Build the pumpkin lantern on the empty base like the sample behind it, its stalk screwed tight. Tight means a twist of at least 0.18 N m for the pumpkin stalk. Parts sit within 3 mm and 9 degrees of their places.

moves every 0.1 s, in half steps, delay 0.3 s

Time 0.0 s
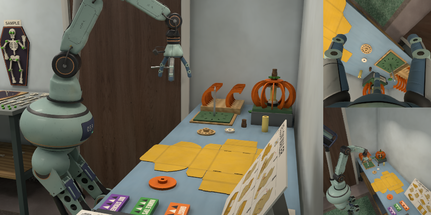C513 R511559668500600500517500599142t500418647i571541647m429541647e433458660

hold
B501501500
B503504500
B506508500
B509512500
B511516500
B514520500
B517523500
B519526500
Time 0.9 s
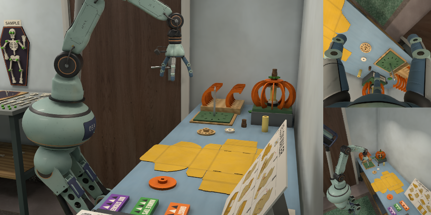C513 R514559671500600500517500599142t500418647i571541647m429541647e436458663

B521530500
B523532500
B524534501
B525535501
B526536500
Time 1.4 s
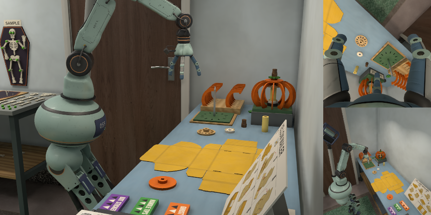C513 R525559682500600500517500599142t500418647i571541647m429541647e448458674

B528538500
B528538500
B528539500
B527538500
B526537500
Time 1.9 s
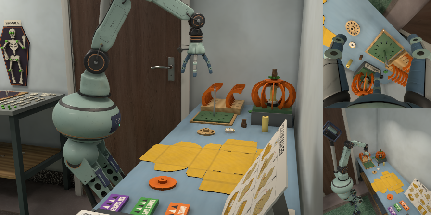C513 R542559699500600500517500599142t500418647i571541647m429541647e465458691

B526535500
B525534500
B523532501
B521530501
B520528500
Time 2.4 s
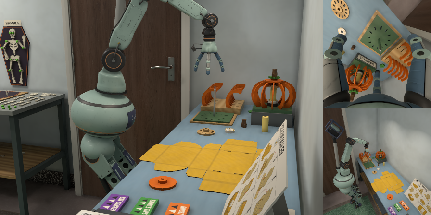C513 R560559717500600500517500599142t500418647i571541647m429541647e483458709

B518524500
B515521500
B512517500
B510513500
B507510500
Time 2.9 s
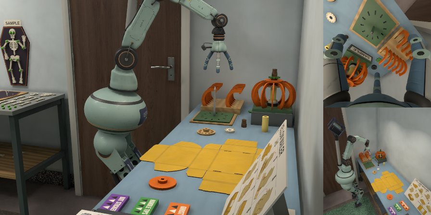C513 R574559731500600500516500599142t500418647i571541647m429541647e496458722

B504506500
hold
hold
hold
hold
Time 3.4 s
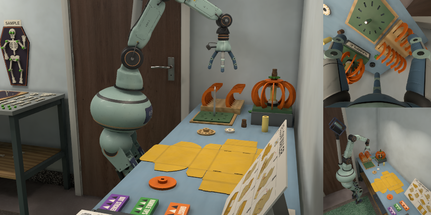C513 R580559737500600500516500599142t500418647i571541647m429541647e502458728

hold
Rt500502499i497499499m503499499
Rt500512503i489494503m511494503
Rt500532507i488493503m512493503
Rt500532506i487492502m513492502
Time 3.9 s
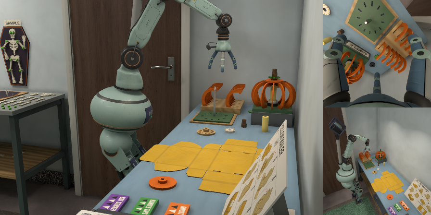C513 R580559737500600500516500599142t500418647i571541647m429541647e502458728

Rt500534502i490494501m510494501
Rt500537494i492495500m508495500
Rt500537489i492495499m508495499
Rt500536483i493496499m507496499
Rt500532478i493496498m507496498
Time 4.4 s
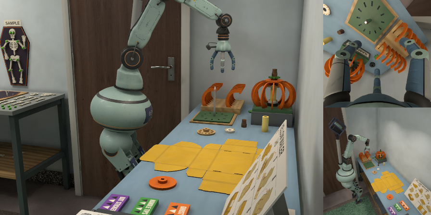C513 R580559737500600500516500599099t500454653i555532649m445532649e502458728

Rt500527475i494497498m506497498
Rt500521478
Rt500517481
R502502501t500512488
R516510504499506497500t500506488
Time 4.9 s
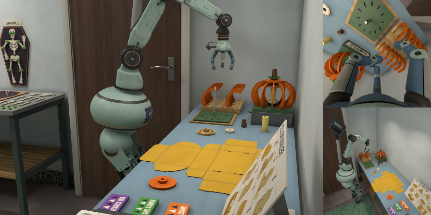C513 R580559737500600500516500599059t500511627i544525647m456525647e502458728

R533520510500514496500
R559536518501526491500t500500496
R579548522502534488500t500499496
R595558527503540486500
R604562527504544484500
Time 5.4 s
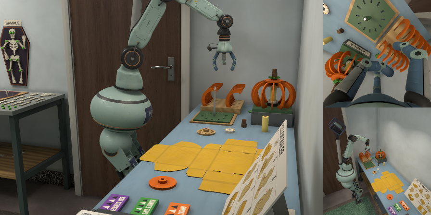C513 R584561738501600500521500598068t500529604i542525647m458524647e505460729

R606566528505544482500
R604566527506544481500
R604566527508546482500
R604568527511546481500t500500501
R603572525511546481500
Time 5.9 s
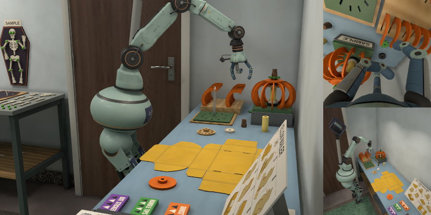C513 R609577745513599500555493583067t500528600i542525647m458525647e524475733

R600572523514548480500t500500502
R592576520517554478500
R580576514521558475500
R557578505524558474500
R533576498525552477500
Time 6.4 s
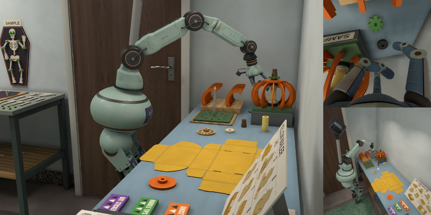C513 R637595752528596500582476551067t500528601i542525647m458525647e541499738

R515564497516534484500
R506550497508518491500
R501528498
hold
hold
